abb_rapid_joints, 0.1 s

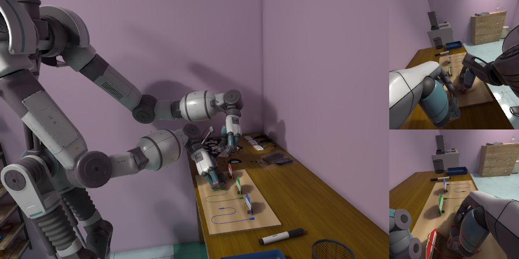R joints 31 -1 -51 78 -29 -105 150, 638 31 7, 57 -3 -82, -10 -100 -3, 7, tips 25 39 133, 26 77 135, 9 54 93. L joints 41 21 -22 72 72 -93 -48, 652 152 93, -35 -12 -93, -31 95 -1, 5, tips 24 -40 133, 27 -76 135, 8 -55 93. Torso joints 564. Base. Camera 622 -949 535, -8 96 -28, 99 6 -8
T_ROB_R: MoveAbsJ [30.7,-0.7,-51.3,77.6,-29.4,-104.8,150.3], vmax, fine, tool0;
T_ROB_R: g_MoveTo 7.0;
T_ROB_R: Set_thumb [24.7,38.5,132.9];
T_ROB_R: Set_index [26.4,77.4,134.6];
T_ROB_R: Set_middle [8.6,54.5,92.5];
T_ROB_L: MoveAbsJ [40.5,21.3,-21.5,72.0,71.7,-92.6,-48.4], vmax, fine, tool0;
T_ROB_L: g_MoveTo 4.6;
T_ROB_L: Set_thumb [24.0,-40.4,132.9];
T_ROB_L: Set_index [26.7,-76.2,135.5];
T_ROB_L: Set_middle [8.3,-54.5,92.9];
Set_torso [564.0];
Set_base [0.0,0.0,0.0];

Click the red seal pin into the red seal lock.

T_ROB_R: MoveAbsJ [30.7,-0.7,-51.3,77.7,-29.3,-104.6,150.4], vmax, fine, tool0;
T_ROB_R: g_MoveTo 1.6;
T_ROB_R: Set_thumb [23.7,42.5,132.9];
T_ROB_R: Set_index [26.4,73.4,135.6];
T_ROB_R: Set_middle [7.8,54.5,93.1];
T_ROB_L: MoveAbsJ [40.7,21.4,-21.5,72.1,71.7,-92.6,-48.3], vmax, fine, tool0;
T_ROB_L: g_MoveTo 4.5;
T_ROB_L: Set_thumb [24.1,-41.0,133.4];
T_ROB_L: Set_index [26.6,-76.2,135.4];
T_ROB_L: Set_middle [8.2,-54.5,92.6];
Set_base [-0.1,-0.2,0.0];
